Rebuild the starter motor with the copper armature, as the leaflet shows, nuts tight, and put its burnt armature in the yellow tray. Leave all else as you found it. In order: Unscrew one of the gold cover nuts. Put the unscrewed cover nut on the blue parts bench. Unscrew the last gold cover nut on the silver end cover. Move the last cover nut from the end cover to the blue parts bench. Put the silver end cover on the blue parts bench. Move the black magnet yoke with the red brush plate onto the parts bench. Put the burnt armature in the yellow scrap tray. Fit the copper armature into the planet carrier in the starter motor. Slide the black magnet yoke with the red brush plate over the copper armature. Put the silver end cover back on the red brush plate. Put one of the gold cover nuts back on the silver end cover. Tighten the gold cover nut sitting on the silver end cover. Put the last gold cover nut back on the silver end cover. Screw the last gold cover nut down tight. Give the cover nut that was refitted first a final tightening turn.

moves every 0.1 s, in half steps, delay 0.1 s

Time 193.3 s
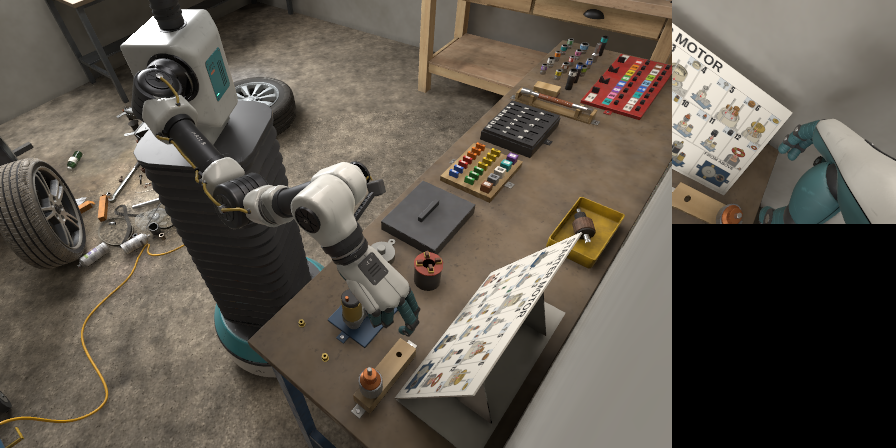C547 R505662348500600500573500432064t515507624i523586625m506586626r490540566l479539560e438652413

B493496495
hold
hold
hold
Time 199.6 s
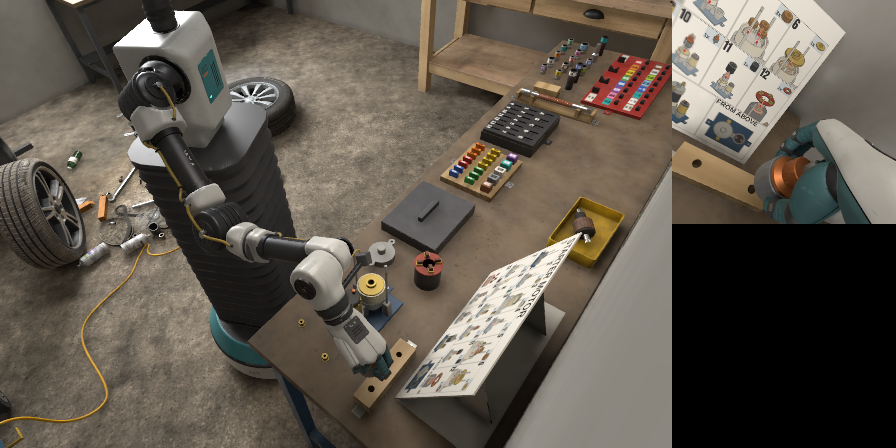C547 R498704350500600500568500427041t515518624i523573625m507574625r490542556l478542551e420675417

R503412577500526500500
R503414577500526500500
R503414577500526500500
R504414580500526500500
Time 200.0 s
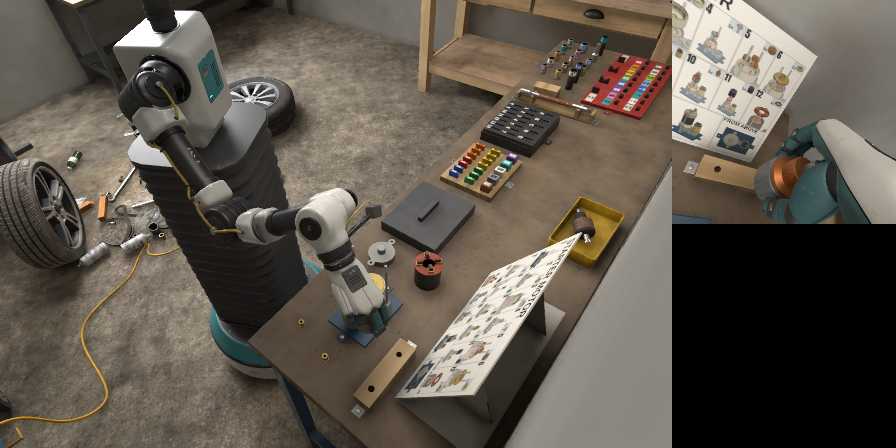C547 R499687365501600500553499415041t515518624i523573625m507574625r490542556l478542551e425677424

R504422586501528503500
R504434592501528503500
R505456601500528500500
R504476605500526500500
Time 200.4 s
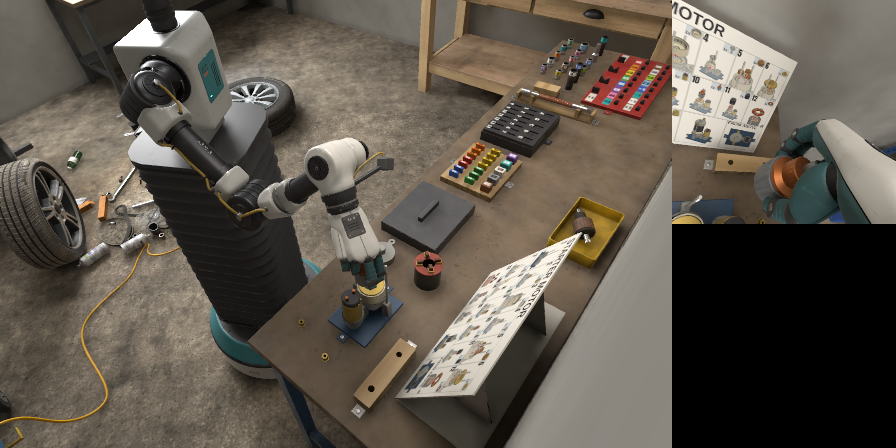C547 R500672383500600500535500406041t515518624i523573625m507574625r490542556l478542551e437675436

R504494592502522501500
R504504573501518503500
R501504540499510502500
R499498516
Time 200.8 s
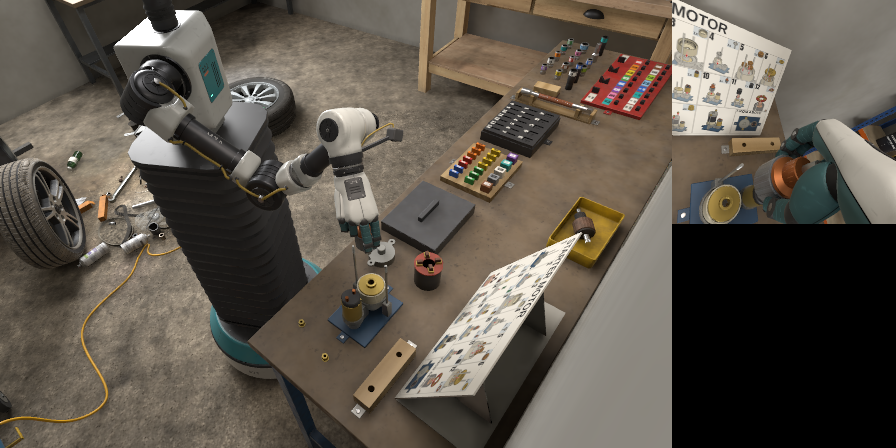C547 R501671401500600500518500402041t515518624i523573625m507574625r490542556l478542551e443677452

hold
hold
hold
hold
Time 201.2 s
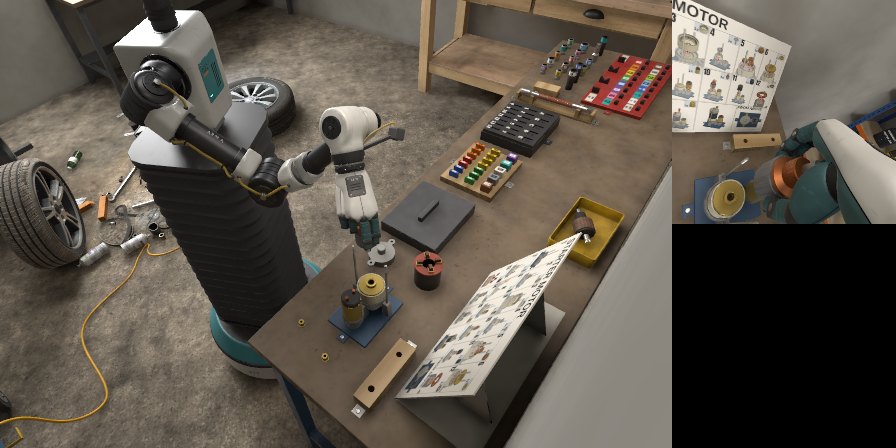C547 R501672403500600500517500401041t515518624i523573625m507574625r490542556l478542551e444677454

R500492506
hold
hold
hold
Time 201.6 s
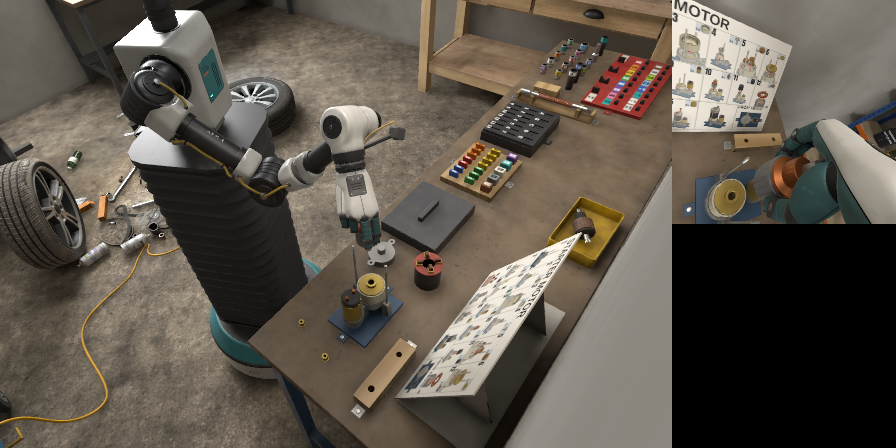C547 R501672403500600500517500402041t515518624i523573625m507574625r490542556l478542551e444677454

R497516501502504501500
R497542501502506501500
R499558502501512503500
R499556502500516500500
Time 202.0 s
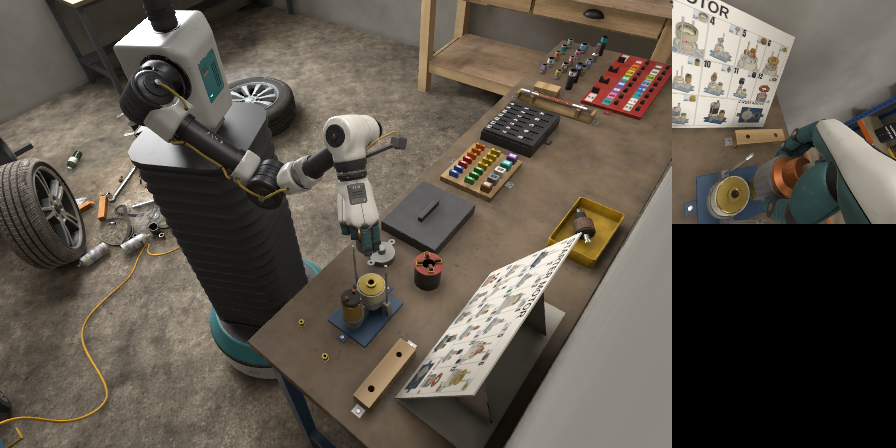C547 R501679403499600501514501401041t515518624i523573625m507574625r490542556l478542551e442679454

R499552504500512500500
R497550503
R497546503
R497544503
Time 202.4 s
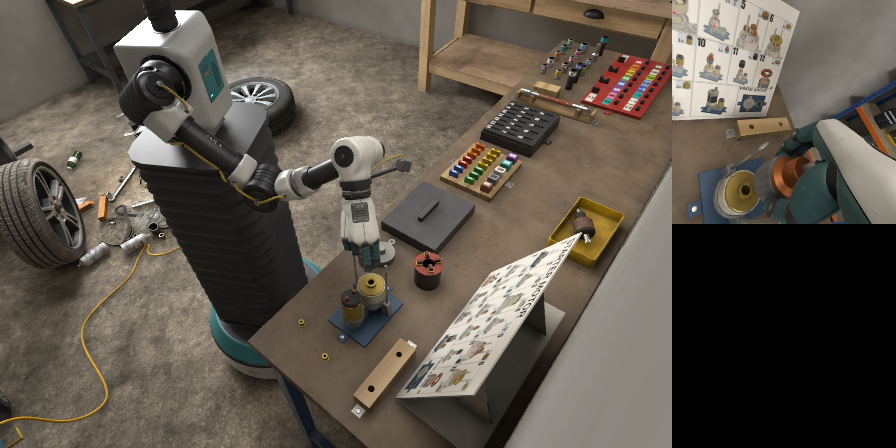C547 R501692403499600501507501400041t515518624i523573625m507574625r490542556l478542551e438684456

R499540504
R499536504
R499524502
R499512502
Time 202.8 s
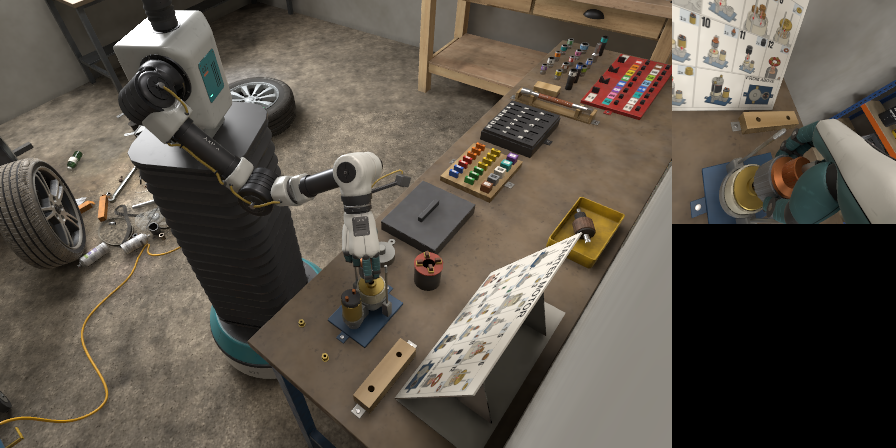C547 R501702403499600501507501400041t515518624i523573625m507574625r490542556l478542551e434688457

R497502503
R497496503
hold
hold
hold
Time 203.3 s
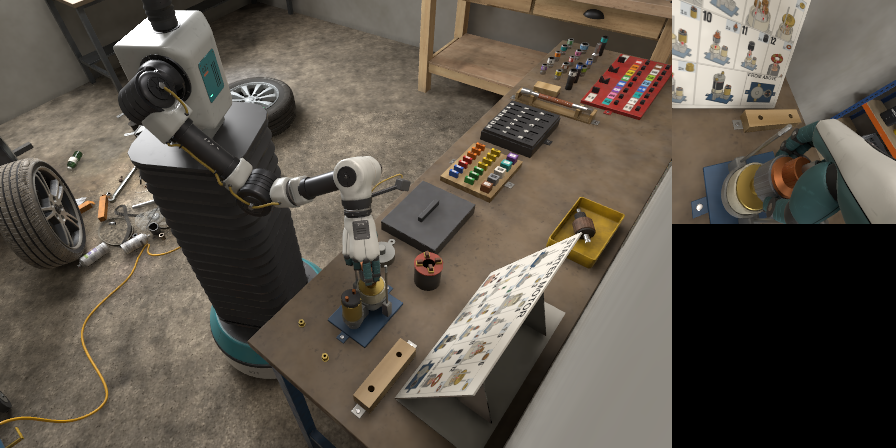C547 R501704403499600501507501400041t515518624i523573625m507574625r490542556l478542551e433688458

hold
R498490499
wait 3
R499502504
R499510504
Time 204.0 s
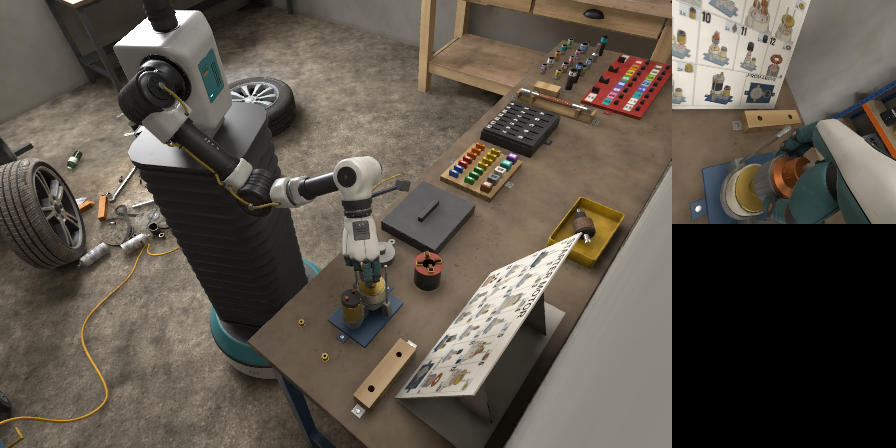C547 R501703402499600501507501400041t516518624i523573625m507574625r490542556l478542551e433688457

R499514504
R497510503
R497508503
R499506502
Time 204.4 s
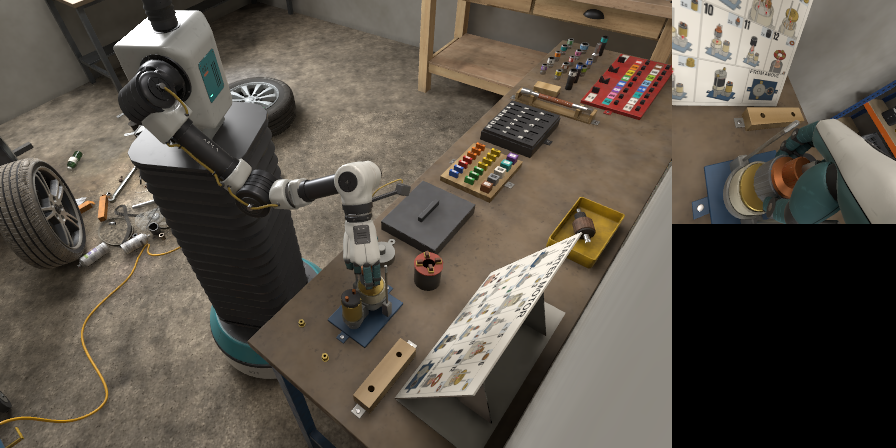C547 R501707403499600501507501400041t516518624i523573625m507574625r490542556l478542551e432689458

Rt502539486i499480495m499479492r500501499
R497496503
hold
hold
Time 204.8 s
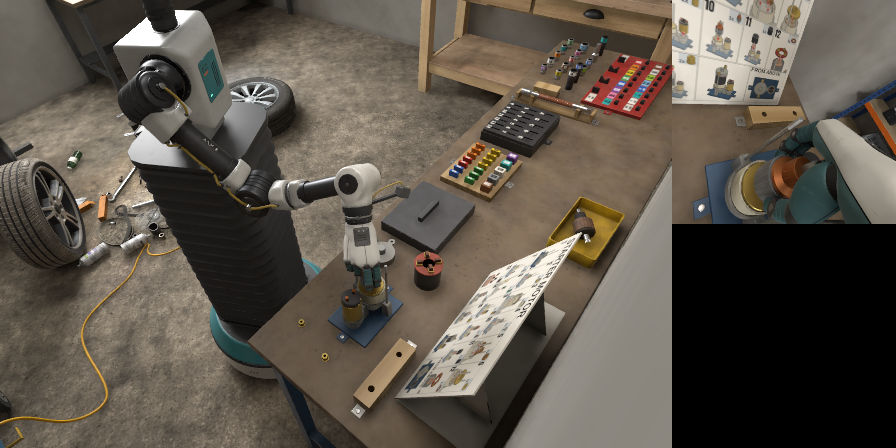C547 R501709403499600501507501400040t515518624i525573625m507574625r490543556l478542551e431690458

R499500502t502531492i498485497m499484495
Rt501511498i499495499m500494498
Rt500499500i500501500m500501500
Rt500497500i500503500m500503500
R499498504t500496500i500505500m500505500
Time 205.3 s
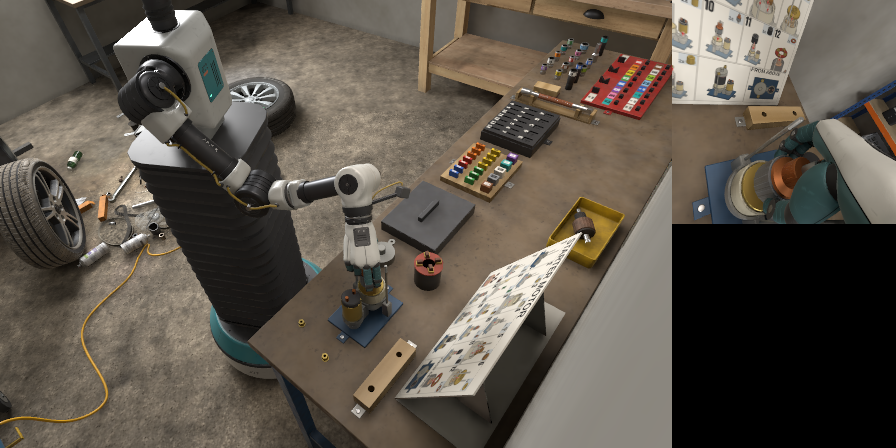C547 R501709403499600501507501400043t515516624i525573625m507574625r490543556l478542551e431690458

Rt500486500i499517500m500517500r500498504l500498503
Rt500478499i499523500m500523500r500499504l500499503
Rt500484500m500517500r500498507l501498505
Rt500493500l501499503
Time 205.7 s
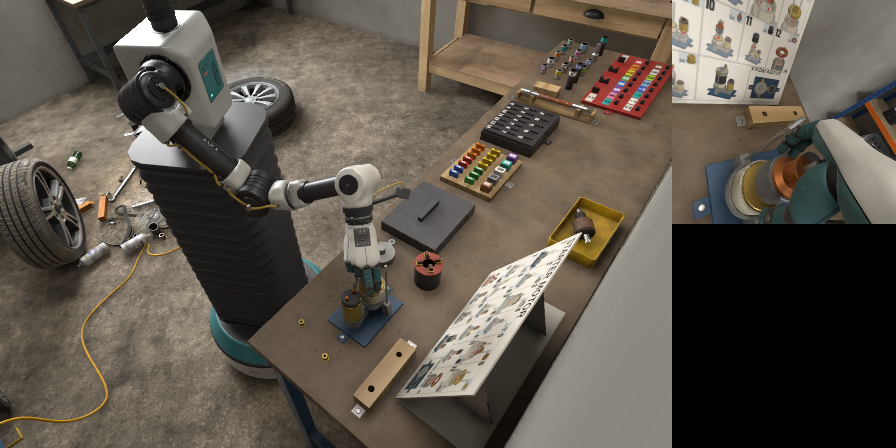C547 R501709403499600501507501400074t515502625i524590626m507591626r490541559l478541553e431690458

Rr500500504
Rr500500502l500500502
Rr500500502
Rr500500502l500500502
R497494501
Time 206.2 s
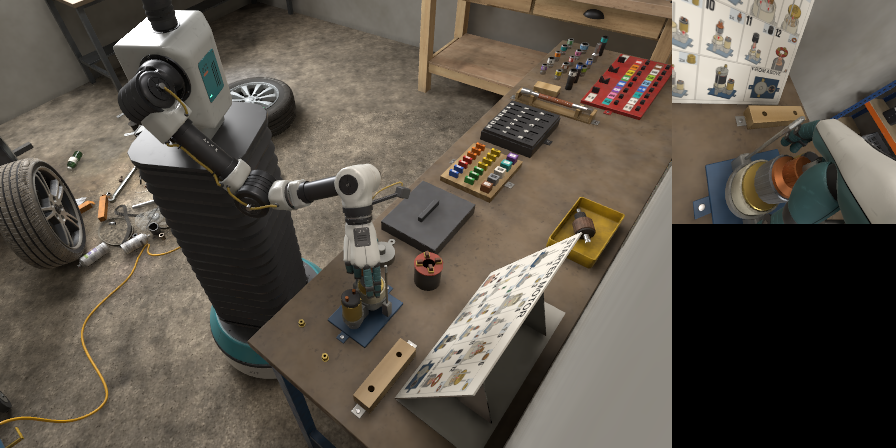C547 R501709403499600501507501400089t515495625i524599625m507599626r490540565l478540558e431690458

R497492501r500500501l501500501
R499482502l501500501
R499470504
R499450504
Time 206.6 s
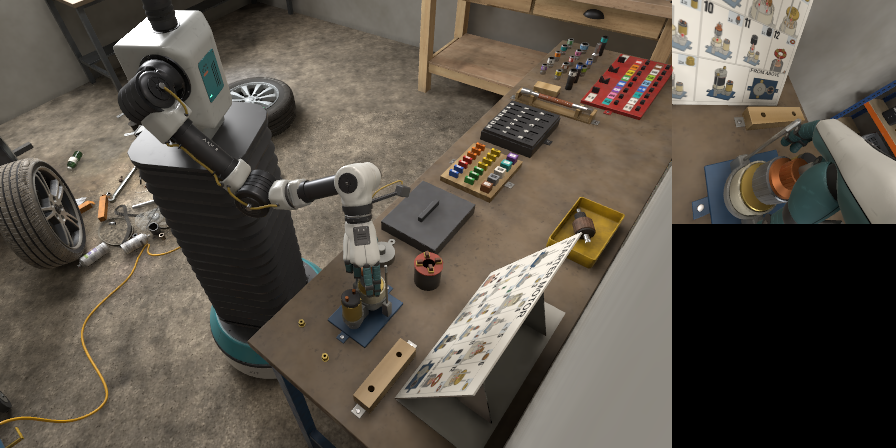C547 R501707403499600501507501400089t515495625i524599625m507599626r490540566l479539559e432689458

R499432502
R499420502
R501420504
R511420510498494499500
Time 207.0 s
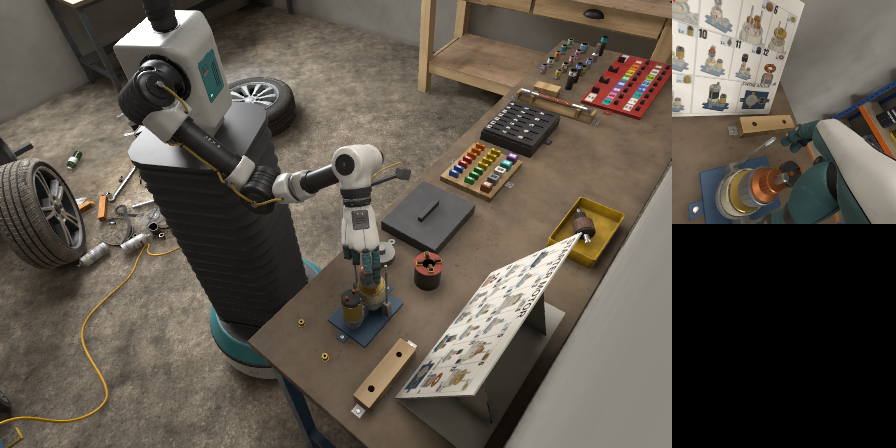C547 R501693403499600501507501400089t515495625i524599625m507599626r490540566l479540559e436686456

R530430519498486499500
R561456532498474499500
R588484545498464499500
R599506551497458497500
